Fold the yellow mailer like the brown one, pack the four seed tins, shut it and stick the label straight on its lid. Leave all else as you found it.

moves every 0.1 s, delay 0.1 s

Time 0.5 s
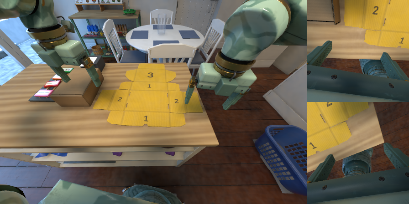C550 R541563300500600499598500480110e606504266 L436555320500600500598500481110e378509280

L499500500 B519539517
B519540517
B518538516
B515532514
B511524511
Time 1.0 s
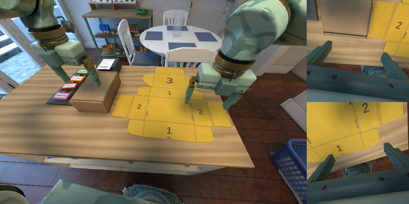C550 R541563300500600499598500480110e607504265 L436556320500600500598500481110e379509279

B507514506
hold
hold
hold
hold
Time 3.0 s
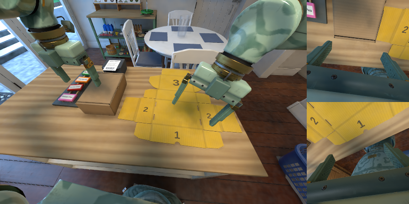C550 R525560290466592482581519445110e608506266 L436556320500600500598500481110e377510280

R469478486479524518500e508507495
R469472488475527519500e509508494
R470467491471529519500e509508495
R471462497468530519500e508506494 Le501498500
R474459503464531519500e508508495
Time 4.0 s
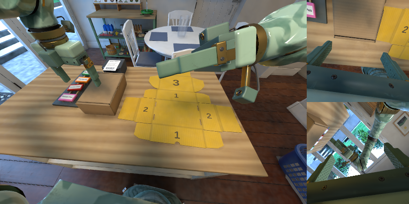C550 R500523294402518493493436424110e615512260 L436556320500600500598500481110e377509280

R513478545445531520500e508507492
R520486549445531520500e508508492
R527497549445532519500
R535508548446533519500
R540520543447533518500
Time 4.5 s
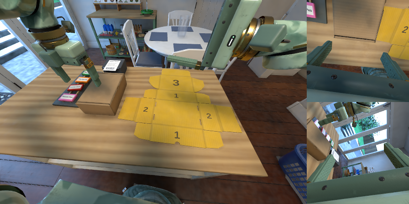C550 R510516319410502544507402519110e620515256 L436556320500600500598500481110e377509280

R543529533448533517500
R544537521450533516500e507506491
R543543509452532515500e506506492
R542546497454531513500e506504491
R539546486456530511500e505501491
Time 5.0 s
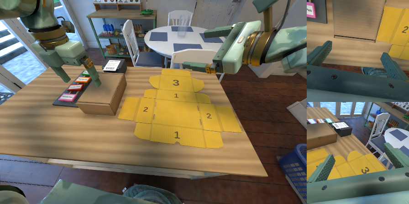C550 R533535331443537573562461569110e623517250 L436556320500600500598500481110e377509280

R535544477459529508500e504501493
R532540470461527505500e504502494
R529535464464524504500e504500492
R526530460467522502500e503500493
R523524460470520499500e503501495
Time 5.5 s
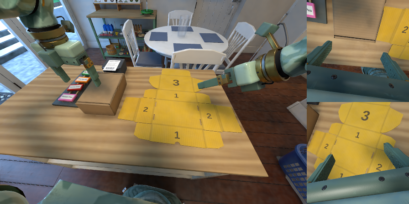C550 R551557316467579552592514537110e626518245 L436556320500600500598500481110e377509280

R520519461473518498500e502500496
R518514462476515497500e502500496
R516510464480513497500e501501496
R514507469483511497500e502503496
R512504473485508496500e501501498
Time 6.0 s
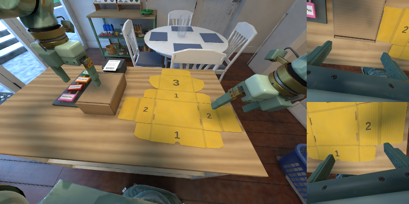C550 R560565296481596520598519500110e628519242 L436556320500600500598500481110e377509280

R510503477487506496500e501501499
R508502481490505497500
R506501486493504498500
R504500491495503498500
R502500495
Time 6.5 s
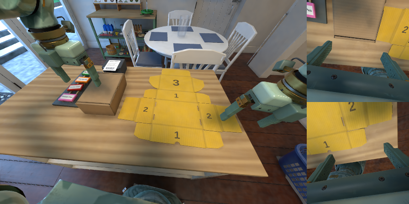C550 R565567286487599504598513486110e628519240 L436556320500600500598500481110e377509280

R500499498
hold
hold
R500502500500500500460 L503501498500500500460
R500511500500500500460 L520511489500499499460
R500522499500500500460 L538521480500499497460
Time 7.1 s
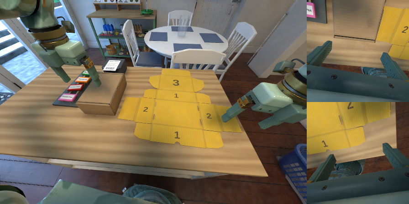C550 R565567285488599502598512485090e628519240 L436556320500600500598500481102e377509280

R500527499500500500470 L547525476499499496468
R500527500 L548525475499499496500
R499527500 L548525474499499496500
R499527500 L548526474499499496500
R500527500500499500500 L547528475500499496500
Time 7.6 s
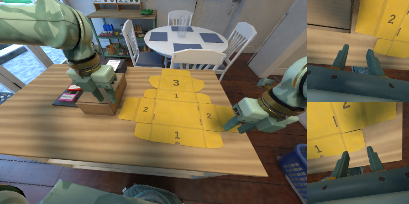C550 R565581285488599502598512485040e629526241 L459569308505600499598495483040e387507291

R500527500 L544532477500499496500
R500527500 L533541484499499495500
R500526500 L522549491499499495500
R499522500 L512551495
R499518499 L505547498
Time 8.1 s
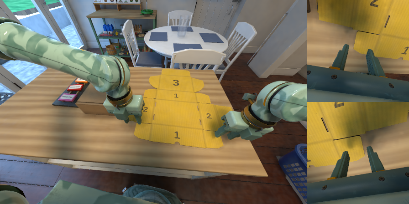C550 R565596286488599501598512486040e629533242 L479589298511599498598489485040e405514306

R500515499 L502533499
R500512499 L500519499
R500499499 L501502500500500500500
hold
R500499500
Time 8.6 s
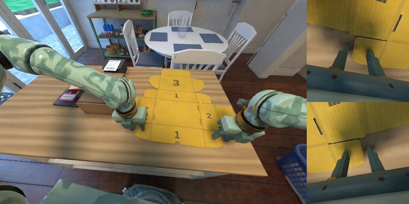C550 R565601286489599501598511486040e629536243 L481601298511599498598488486040e408521309

hold
hold
R500503499 L499503498500500499500
R500507498 L499506497
R499508497 L499506497499500499500
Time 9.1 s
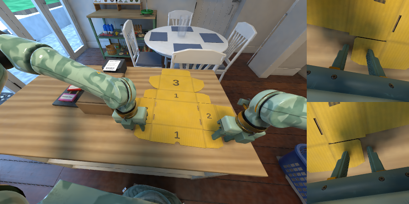C550 R565601286488599502598512486040e629536243 L481601298512599499598488486040e408521309

R499508497499501501500
hold
hold
R495504498 L504504496
R490500498499500502500 L508501495
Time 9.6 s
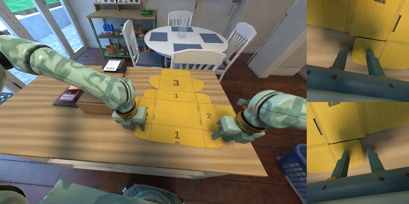C550 R565601286489599502598511486040e629536243 L481601298512599499598488485039e408521309

R488500498 L509501495
R491499500 L508500497
R494496500 L506497498
R494492500 L506493498
R493488500 L506488498
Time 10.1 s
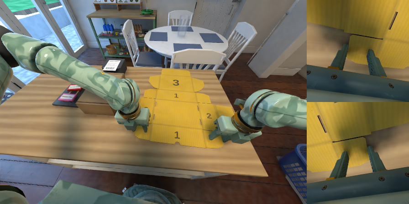C550 R562600285489599501598511486043e628535246 L483600296511599498598489486043e411520310

R492486500 L507486498
R490487500500500502507 L508487499500500498507
R489487500 L510487499
R489489500 L511488499
R491493500501500504500 L509492499500501496500
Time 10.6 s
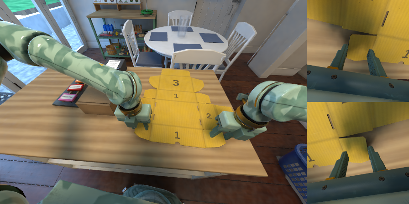C550 R560594286491600501599510486044e627532248 L485594296510599499599490486044e413515310

R502500499501500508500 L498500501499501492500
R512508498501500512500 L487508502498500488500
R513518498501500510500 L486518502499500490500
R507523498501500505500 L493522501500500494500
R499516500 L502516500
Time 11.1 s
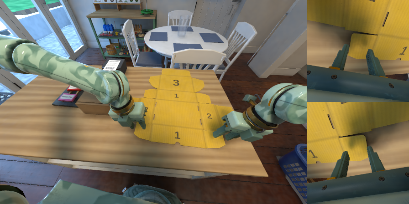C550 R563595285478597502597522486041e631535238 L482595297522597497596477486040e401522306

R493504501500500501500 L507504499
R492495500501500502500 L507495498500500499500
R494490500501500502500 L506490498500500498500
R493486500501500504500 L507486498499500496500
R490484501501500507500 L509484499499500493500
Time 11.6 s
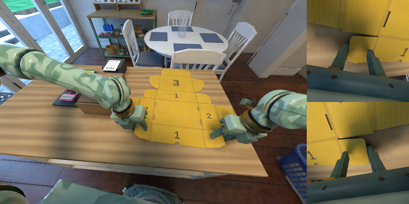C550 R561598285475597504596525486042e631537238 L484597296525597497596474486042e401524306

R487483501500500508500 L512483498499500492500
R485483501501500507500 L515483498499500492500
R481484502501500507500 L519483497499500492500
R477485503501500508500 L523485496499500493500
R473490503501500507500 L527490496499500494500
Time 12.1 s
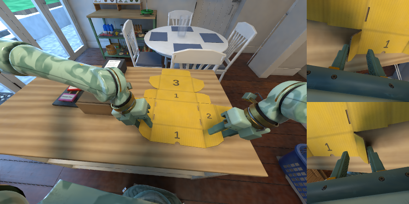C550 R554589286464593505592537487041e630535238 L491589295537593495592462487040e400523306

R471496503501500505500 L530496495499500495500
R470503504500500505500 L530502495499500495500
R472509504500500505500 L527508495499500495500
R476514503501500503500e491507518 L523514496
R481516502 L518517497500500498500
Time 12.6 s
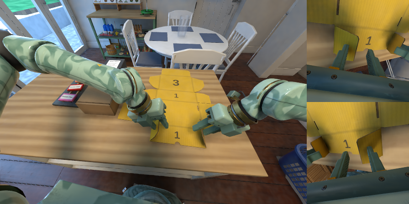C550 R539588288454589506588546487041e626537249 L506588293546589494588454488040e412524311

R487517501 L512517497
R492516500 L508516498
R496511500 L504511499
R499506500 L501506499
hold
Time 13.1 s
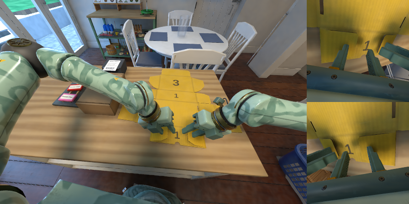C550 R533596289454588506587547487041e623541254 L512596292547588494587453487040e419531314

hold
R505481513499500497500 L499483512500500504500
R513462527499500492500 L497465526501500508500
R525468538499500490500 L489471540501500509500
R537488544499500491500 L480489548501500510500
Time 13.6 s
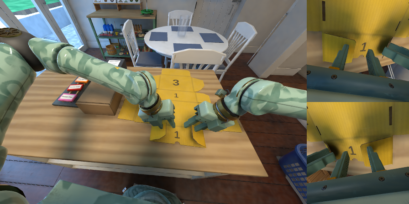C550 R535588295459591506590542487041e621535257 L511589298542591495590458487040e420523313

R544500547499500491500 L476502553501500510500
R548505545499500490500 L475507554502500510500
R551507541499500490500 L474508553502500510500
R553509537499500490500 L474508553502500510500
R554510536499500489500 L474508553502500510500
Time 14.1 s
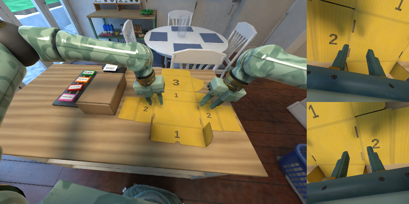C550 R559587319475597503596525486041e618531261 L499588326525597496596475486040e417521312

R553512535499501490500 L475510551502500509500
R541521528500501494500 L480519539502500505500
R528530518 L488528524
R514526509 L495525511
R505516503501500499500 L499516503
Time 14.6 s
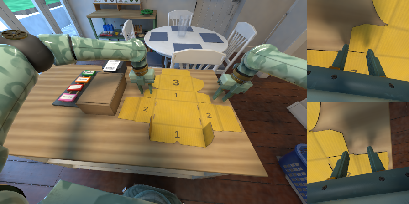C550 R583598335487599501598513486041e614536266 L488597348513599497598487486040e421528314

R500507499 L500506500
hold
hold
R500500501 L505503500
R499497503 L511500500
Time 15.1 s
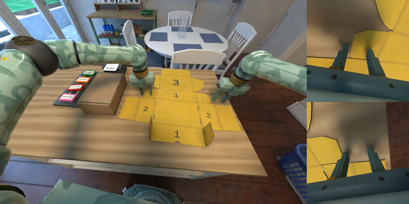C550 R584601336488599502598512486041e614538267 L488601350513599498598487486040e422530314

R499496504 L517500499
L520500498
R500501499 L521500497
R500503499 L520500497
R496502500 L517500497
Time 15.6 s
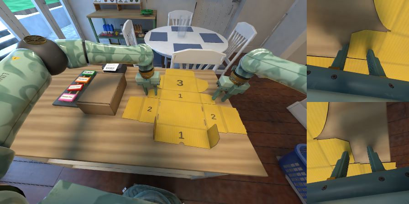C550 R584600337488599502598512486041e613538268 L496600349512599498598488486040e429530315

R492500501 L513501497
R491500501 L509501498
R493499501 L507500498
R494496500 L506497499
R493492500500499501500 L506493498
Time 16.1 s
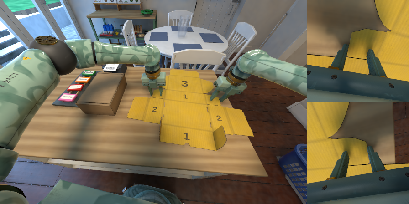C550 R582601337488599502598512485043e612538269 L502600348512599499598488486042e434530316

R492488500 L506488498
R491486500 L507485497
R490486500 L508485498
R489487501 L510486498
R488489501 L510489497
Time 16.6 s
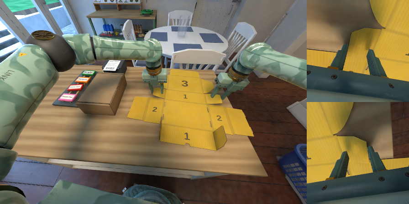C550 R581595337490599501598510485043e612535269 L503595348511599499598489486043e435527316

R490492501500499503500 L508492498
R501500499501499507500 L498499500499499493500
R512509498501499511500 L487507501498499489500e470509499
R513519498501500510500 L486517502499500490500
R507522498501500507500 L492522501500500494500
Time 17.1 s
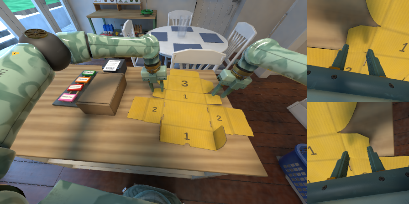C550 R581593337482598502597518486041e613535267 L502593348519598497597481486040e430527315

R499515499 L501515499500500497500
R494504500 L507504498
R492494500501500501500 L507494498500500499500
R493489500501500502500 L505489499499500498500
R492486501501500504500e500492500 L507486499499500495500
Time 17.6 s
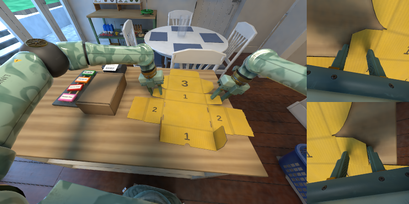C550 R581599337476597503596524486041e614539266 L502599348524597497596476486041e427531315

R490485501500500506500 L509484498499500493500
R487483501500500508500 L512483497499500492500
R485483501501499508500 L515483498499500492500
R481483502501499508500 L519483497499500493500
R477485502501500507500 L523484496499500493500
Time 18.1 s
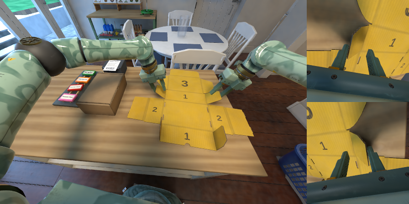C550 R577592338467594504593533486041e615537266 L506591348534594495593466487041e426530315

R473490503501500506500 L527489496499500494500
R469496503501500505500 L530495495500500495500
R469503503501500505500 L530503495500499495500
R472508503501500505500 L528509495499499495500
R476513503 L523513496
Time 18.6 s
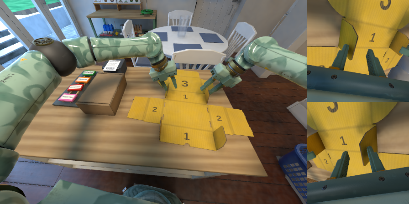C550 R561587340456589506589545488041e611538269 L522587345544589494588455487040e434532316

R481517502 L518516497
R487517501 L512517498501500499500
R492516500 L508516498
R496511500 L504511499
R499506499 L501506499
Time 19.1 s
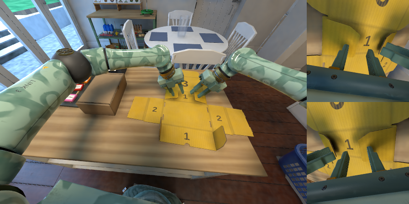C550 R552596341454588506588547488041e608543272 L531595344547588494587453488040e441538316

hold
hold
R501479490499501497520 L497479494500501505532e500478500
R505458479498501493500 L490458486501501509500
R518457466499501491500 L474457478502501510500
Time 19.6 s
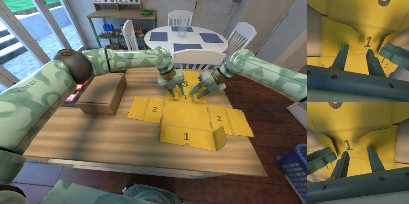C550 R552593339455589506588545487042e609541271 L530593343545589494588455487051e442535315

R531472457499501491500 L456473473502501511500
R541485455498501492500e531482461 L447486473501502511500
R546493456497501492500 L444493475501502511500
R550504463498501491500 L441505482501501512500
R554516471498501491500 L440516491501501512500
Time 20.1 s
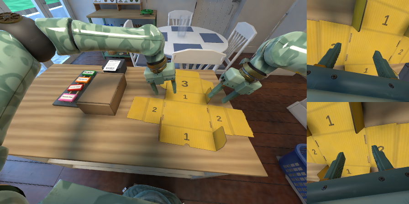C550 R569580319470595505594530484060e623529255 L509580331527596497595473484072e425518313

R557523477497501491500 L440523497501502511500
R555526480498501491500 L443526499501502510500
R542531484499501494500 L457532499500501507500
R527535489 L473536500
R514528495 L487530500
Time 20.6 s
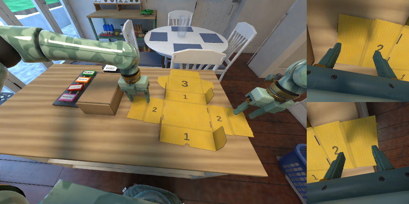C550 R595593307484599503597517482060e631534238 L480592329510599499598490481072e408521309

R505515498 L495517500
L499507499
R500501500
hold
hold
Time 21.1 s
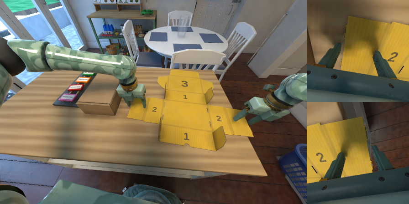C550 R599601305484599503597516482060e631537237 L476601329509600499598491481072e406526309

hold
hold
R499498500
hold
hold
hold
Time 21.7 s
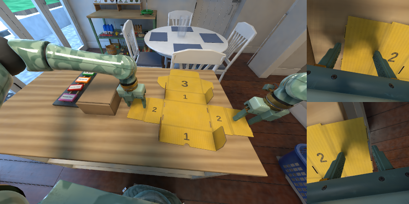C550 R599601306484599503597516482060e631537237 L477601329508600499598492481071e406526309

R501499500 L498502496
R501499499 L497501493
R497498499 L501501492
R492498500 L506501493
R492499501 L508501495
R494500501 L508500496
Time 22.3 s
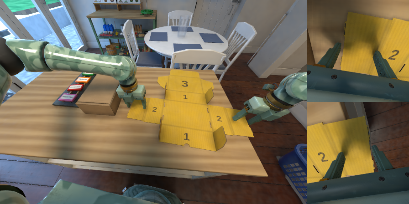C550 R598600305485599503597516482060e631537237 L477601327509600499598491481073e406525309

R494496501 L507497497
R493491500 L507492497
R492487500 L507487498
R491486501 L508484497500500498507
R489485502500499503507 L510483497
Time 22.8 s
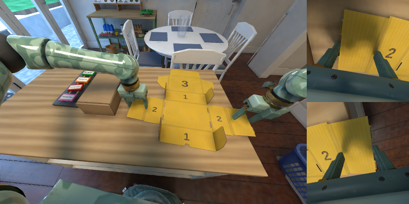C550 R597597306487599503597514481063e631535237 L478598326507600499598493482075e408524309

R488485502 L511484497
R490487501 L510486498e505489500
R491487500 L509486498
R491488501 L509488498
R494491501 L505491498
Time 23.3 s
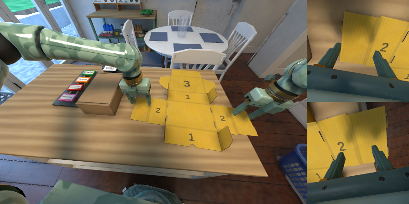C550 R592590306484599502597516482060e630533239 L483590325509600499598491482072e411518309

R510499498 L490498501499500498500
R524508495 L476507504499500496500
R521523495 L478523504500500496500
R510533498e501508497 L489532502500500497500
R499524500 L501523499499500497500
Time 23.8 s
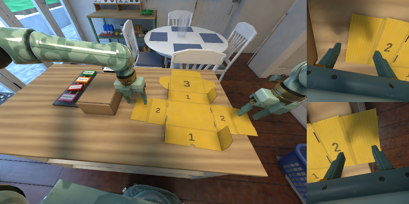C550 R597592306484599502597516482060e631534237 L478593327513599498597486482072e404522307

R492506501501500502500 L508505498499500495500
R490490500502500509500 L509489498499500490500
R491481500503500515500 L508480498497500485500
R490476501503501518500 L509475498497500482500
R488474502503500518500 L511473498497500482500
